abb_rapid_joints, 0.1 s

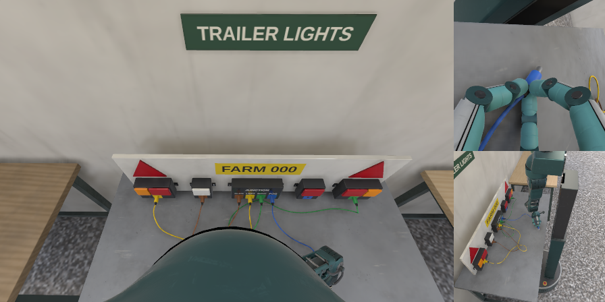R joints 66 16 46 -35 -94 -131, 87 -181 21, -36 76 -55, 67 62 42, 5, tips 0 -11 153, 8 4 151, -11 6 153. Torso joints 835. Base. Camera 103 4 900, 58 3 -81, 5 -100 0
MoveAbsJ [66.2,15.9,45.9,-35.0,-94.3,-131.4], vmax, fine, tool0;
g_MoveTo 5.2;
Set_thumb [0.0,-11.0,153.2];
Set_index [7.8,4.5,151.5];
Set_middle [-11.0,6.3,153.0];
Set_torso [834.7];
Set_base [0.0,0.0,0.0];

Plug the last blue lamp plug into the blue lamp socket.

MoveAbsJ [66.2,14.6,50.1,-35.1,-96.7,-133.1], vmax, fine, tool0;
g_MoveTo 0.0;
Set_thumb [0.0,-6.1,151.3];
Set_index [5.4,3.4,150.3];
Set_middle [-5.1,2.4,150.1];
Set_base [0.1,0.0,0.0];
